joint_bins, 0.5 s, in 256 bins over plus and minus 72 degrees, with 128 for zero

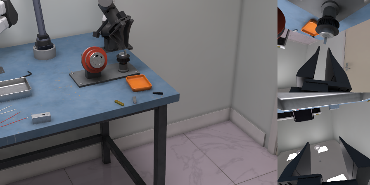R joints -46 -75 169 16 30 -20, 273 -318 117, 95 27 -17, -28 96 -5, 75. L joints 25 -26 131 42 123 40, 321 253 122, 64 29 -71, -41 91 0, 20. Camera 1924 -452 867, -79 38 -48, 44 90 -1

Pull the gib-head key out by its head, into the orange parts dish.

128 128 128 128 128 128 255 128 128 135 122 128 128 69
